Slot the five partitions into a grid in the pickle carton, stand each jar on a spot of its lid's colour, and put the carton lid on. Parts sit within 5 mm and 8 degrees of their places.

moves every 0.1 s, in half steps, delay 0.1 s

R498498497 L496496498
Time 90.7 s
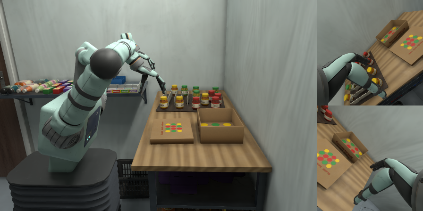C518 R490568507500600500600500495081t513490603i518589604m503590605e459527433 L477564619500600500400500506081t513510603i518411604m503410605e411576640

R496490498 L494488499
R492472498501500497500e485472502 L493474497501500497500e490474499
R492456498e474448504 L492458498e481452500
R490446499e474442504 L489444498e483440499
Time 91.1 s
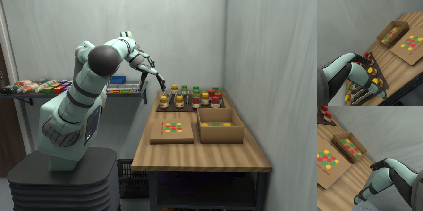C518 R489564507501600500600499495081t513490603i518589604m503590605e457524434 L477561619501600500400501506081t513510603i518411604m503410605e411574640

R493448497e480450506 L493446497e493444500
R501456497e484456505 L501454497e496450500
R506464498e489458505 L505460497e493454500
R506470498e492460505 L505468497e491458501
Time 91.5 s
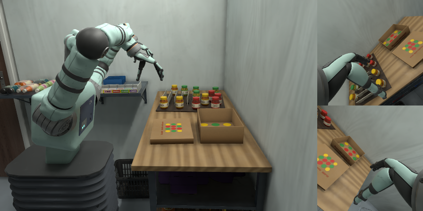C518 R488553507501600500600499495081t513490603i518589604m503590605e451512434 L476550619501600500400501506081t513510603i518411604m503410605e408561640

R502480496501500502500e495468503 L503480498501500502500e492468503
R500494496
R499500498500500500500 L498498497
hold
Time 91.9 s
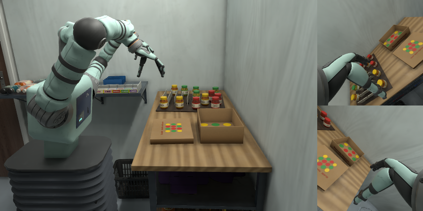C518 R489551507500600500600500495081t513490603i518589604m503590605e450505435 L477547619500600500400500506081t513510603i518411604m503410605e406554640

hold
hold
B500502501
R495496496 B501508504
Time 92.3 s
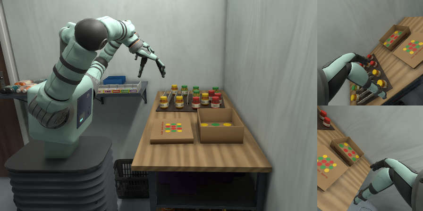C518 R490551508500600500600500495081t513490603i518589604m503590605e450506435 L477547619500600500400500506081t513510603i518411604m503410605e407555640

B501516509
L500500507 B502525514
B502534518
B503543522
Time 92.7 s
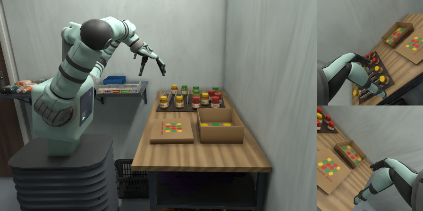C518 R491551518500600500600500498081t513490603i518589604m503590605e453506443 L474546629500600501400500503081t513510603i518411604m503410605e404555647

B503550526
B503555529
B503559531
B503564533
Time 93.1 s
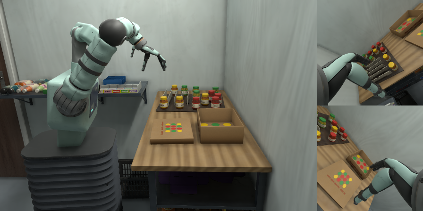C518 R492551550500600500600500506081t513490603i518589604m503590605e460506470 L466547660500600500400500494081t513510603i518411604m503410605e395555669

B503566535
B504567536
B504567536
B503566534
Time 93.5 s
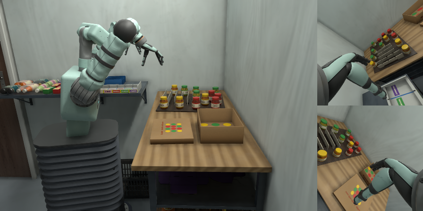C518 R489551591500600500599500517081t513490603i518589604m503590605e466505507 L452547697500600500401500483081t513510603i518411604m503410605e380555698

L497494492500500500500 B503563533
B503559531
B503554529
B503548526
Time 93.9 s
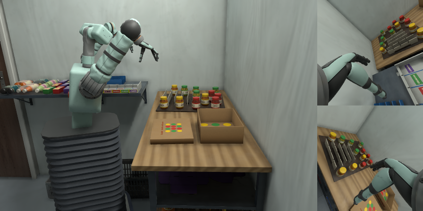C518 R482551628500600500596500527081t513490603i518589604m503590605e468505542 L435547730500600500404500474081t513510603i518411604m503410605e363555724

B503541522
B502533517
B502524513
B501516508
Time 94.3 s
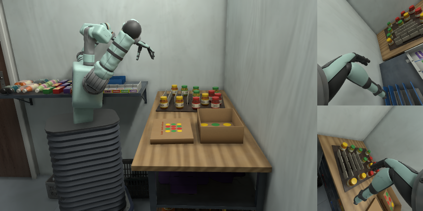C518 R476551651500600500594500533081t513490603i518589604m503590605e467506566 L422547750500600500405500468081t513510603i518411604m503410605e350555741

hold
hold
hold
hold
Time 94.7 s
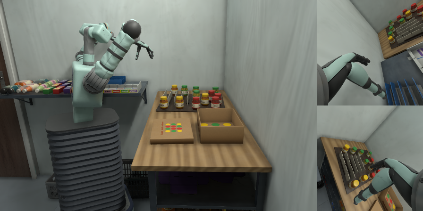C518 R475551654500600500594500534081t513490603i518589604m503590605e467506571 L420547752500600500406500467081t513510603i518411604m503410605e347554744

hold
hold
hold
hold
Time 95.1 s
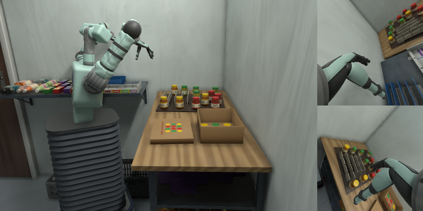C518 R475551654500600500594500534081t513490603i518589604m503590605e467506572 L420547752500600500406500467081t513510603i518411604m503410605e347555744

hold
hold
hold
L499498498
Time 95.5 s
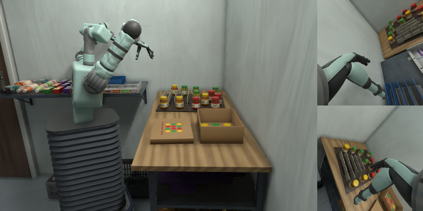C518 R475551654500600500594500534081t513490603i518589604m503590605e467506572 L421547752500600500406500467081t513510603i518411604m503410605e347555744

L503502501
L507506500497498499500
L513510501494496499500e508508505
L518514503494494499500e514512508
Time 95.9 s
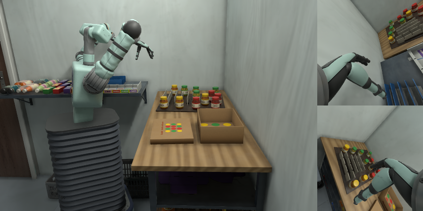C518 R475551654500600500594500534081t513490603i518589604m503590605e467506572 L422549752500600498406499466081t513510603i518411604m503410605e347555744

L524520504493494500500e517510508
L529524505493494500500e517510508
L534528505493494500500e520510509
L538532504493492500500e523512509
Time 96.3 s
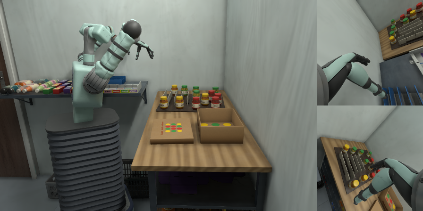C518 R475551654500600500594500534081t513490603i518589604m503590605e467506572 L428554754500600493408497462081t513510603i518411604m503410605e351557746

L543534501490492499500e529518512
L548536500491492501500e531512511
L552538500493492500500e533508510
L556540498494492499500e533512510
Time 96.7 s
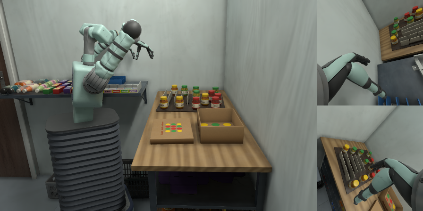C518 R475551654500600500594500534081t513490603i518589604m503590605e467505572 L439563755500599486410493456081t513510603i518411604m503410605e357560748

L556540495496492500500e537508510
L555540493497492502500e539504509
L557538492498492501500e540500507
L555536493500492500500e539496506
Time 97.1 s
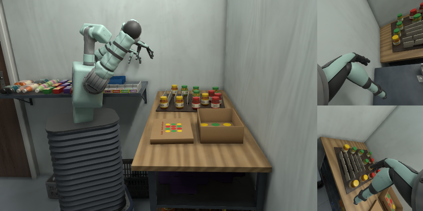C518 R475551654500600500594500534081t513490603i518589604m503590605e467506572 L452573754499598482413490451081t513510603i518411604m503410605e365560750

L552534493503492501500e537498505
L548532493504494500500e535494504
L545528493506494498500e532488501
L540526496507492500500e531482500
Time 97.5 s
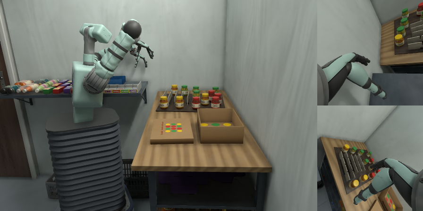C518 R475551654500600500594500534081t513490603i518589604m503590605e467505572 L463580754499599484416490446081t513510603i518411604m503410605e373559751

L534522497507494500500e528484499
L529518501509494499500e525486498
L523516502509494499500e519482497
L519512504509496499500e517480496
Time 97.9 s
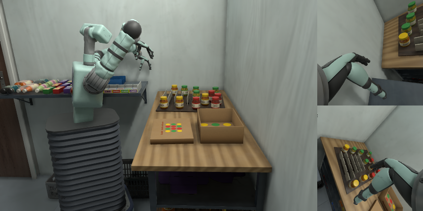C518 R475551654500600500594500534081t513490603i518589604m503590605e467506572 L471586754499599490419493442081t513510603i518411604m503410605e379555751

L515510505509496499500e518478495
L510508505507496500500e512486497
L509506506507496500500e512488497
L506504506506496498500e510486496
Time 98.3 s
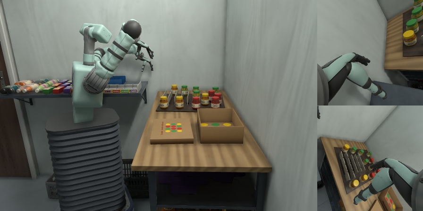C518 R475551654500600500594500534081t513490603i518589604m503590605e467505572 L475589756499600496421497439081t513510603i518411604m503410605e381550750

L503502505506498498500e505488497
L499500503504498500500e506494498
L498498501e502496499
hold
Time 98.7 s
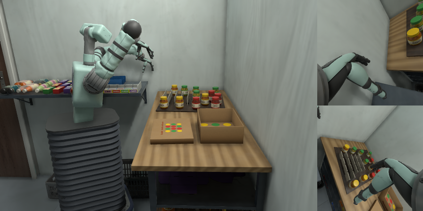C518 R475551654500600500594500534081t513490603i518589604m503590605e467505572 L475590758500600499422499437081t513510603i518411604m503410605e382548749

L499496498502500499500
hold
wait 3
L498494497
L497492495
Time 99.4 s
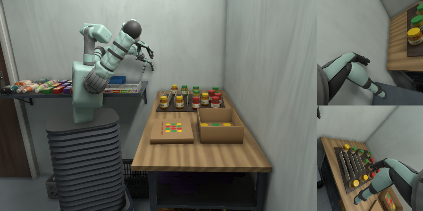C518 R475551654500600500594500534081t513490603i518589604m503590605e467505572 L476590758500600500422500437081t513510603i518411604m503410605e382547749

hold
hold
hold
hold
R497502502503500505500
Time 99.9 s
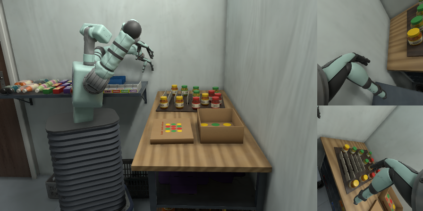C518 R475551654500600500594500534081t513490603i518589604m503590605e467505572 L475589758500600500422500437081t513510603i518411604m503410605e382547749

R490510511509502513500e512510507
R485520521514504522500e516514511
R478526533519508533500e523522514
R470530543526512545500e531532516
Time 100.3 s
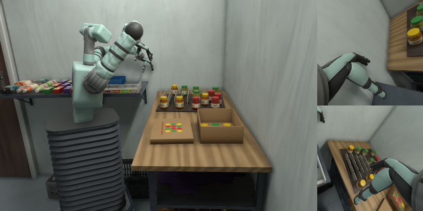C518 R472554658487599508594510532081t513490603i518589604m503590605e469507573 L475589758500600500422500437081t513510603i518411604m503410605e382547749

R462532552532518558500e537540514
R457528558536524572500e541548516
R455518567538532585500e547558518
R457502575537542600500e550568518
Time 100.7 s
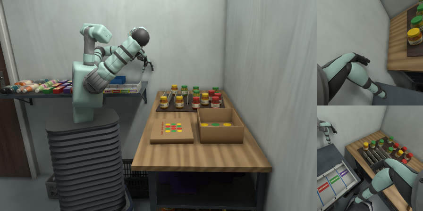C518 R462561672447577535585547524081t513490603i518589604m503590605e476515576 L475589758500600500422500437081t513510603i518411604m503410605e382547749

R468486577537552614500e550578515
R493470578533564631500e549588514
R527458575527572646500e546598513
R562458572519576656500e541604512
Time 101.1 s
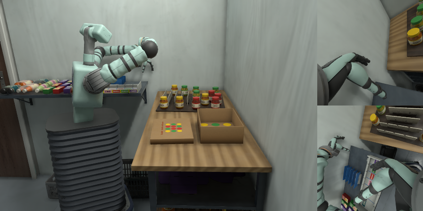C518 R458554691434503575523596517081t513490603i518589604m503590605e486531580 L475589758500600500422500437081t513510603i518411604m503410605e382547749

R589468565511576662500e529594519
R594480561503572662500e514570529
R585496559498566658500
R573516558495562655500
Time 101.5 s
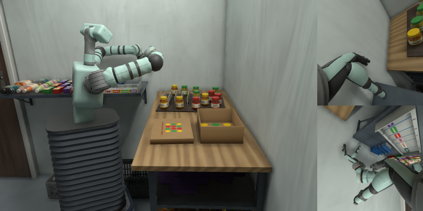C518 R479548707514463592429561536081t513490603i518589604m503590605e492549585 L476589758500600500422500437081t513510603i518411604m503410605e382547749

R561538551494560654500
R550556542494560651500e480510558
R539570532497562644500e476504558
R523572521499568633500e469498560
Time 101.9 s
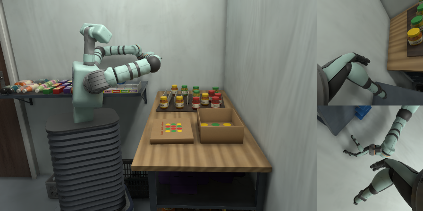C518 R494560718567522571434473570081t513490603i518589604m503590605e489552596 L475589758500600500422500437081t513510603i518411604m503410605e382547749

R505570511501572620500e463488561
R494564499505576608500e459480559
R499558484506582596500e462484548
R516552461507588581500e470492538
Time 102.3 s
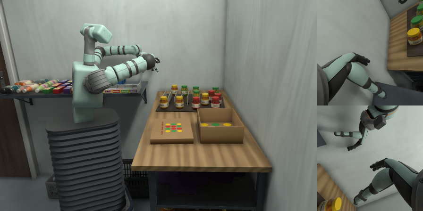C518 R496578719550578538520447583081t513490603i518589604m503590605e482550608 L475589758500600500422500437081t513510603i518411604m503410605e382547749

R531550440505592568500e482506523
R536544427502588556500
R533538425497580544500
R523532428495572534500
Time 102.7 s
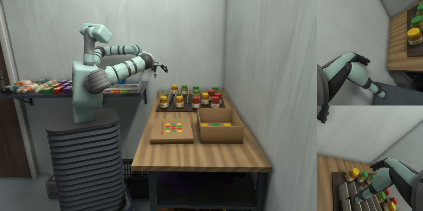C518 R502590706523596516586472544081t513490603i518589604m503590605e478551613 L475589758500600500422500437081t513510603i518411604m503410605e382547749

R513524435494564525500e495516510
R507516441494554520500e496514509
R505512449494544516500e497512507
R504508457493534512500e497512507
